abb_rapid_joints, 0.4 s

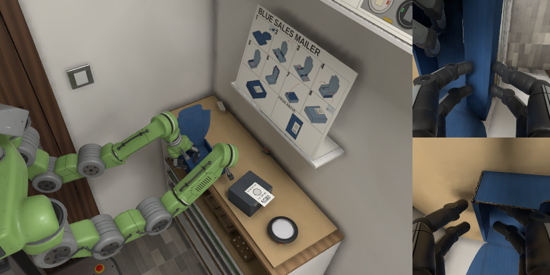R joints -2 49 19 53 75 -123 -121, 723 -37 908, 26 55 -80, -96 12 -24, 34, tips 19 -25 147, 18 25 147, -18 25 147, -18 -25 146. L joints -21 16 78 30 43 -133 65, 615 18 913, 33 -1 -94, -94 4 -33, 24, tips 19 22 145, 18 -18 145, -18 -19 145, -18 21 146. Torso joints 541. Base. Camera 189 -841 2050, 35 59 -73, 86 -51 0
T_ROB_R: MoveAbsJ [-2.4,48.6,18.6,53.3,75.4,-122.9,-121.0], vmax, fine, tool0;
T_ROB_R: g_MoveTo 34.1;
T_ROB_R: Set_thumb [18.6,-24.7,146.9];
T_ROB_R: Set_index [18.4,25.4,147.0];
T_ROB_R: Set_middle [-18.4,24.7,146.5];
T_ROB_R: Set_ring [-18.4,-24.9,146.4];
T_ROB_L: MoveAbsJ [-21.5,15.7,78.1,29.7,42.5,-133.2,65.5], vmax, fine, tool0;
T_ROB_L: g_MoveTo 23.8;
T_ROB_L: Set_thumb [18.7,21.9,145.5];
T_ROB_L: Set_index [18.4,-17.9,144.5];
T_ROB_L: Set_middle [-18.4,-18.7,145.4];
T_ROB_L: Set_ring [-18.4,20.9,146.0];
Set_torso [541.0];
Set_base [0.0,0.0,0.0];

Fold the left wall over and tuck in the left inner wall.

T_ROB_R: MoveAbsJ [-2.5,48.1,17.9,53.5,74.5,-122.0,-121.9], vmax, fine, tool0;
T_ROB_R: g_MoveTo 54.3;
T_ROB_R: Set_index [18.4,45.8,149.6];
T_ROB_R: Set_middle [-18.4,25.2,146.6];
T_ROB_R: Set_ring [-18.4,-25.7,146.0];
T_ROB_L: MoveAbsJ [-21.4,16.1,77.7,29.6,42.4,-133.0,65.3], vmax, fine, tool0;
T_ROB_L: g_MoveTo 21.8;
T_ROB_L: Set_thumb [18.8,19.8,144.9];
T_ROB_L: Set_index [18.4,-17.9,145.5];
T_ROB_L: Set_middle [-18.4,-17.5,145.1];
T_ROB_L: Set_ring [-18.4,16.1,145.0];
Set_base [-0.1,0.1,0.0];
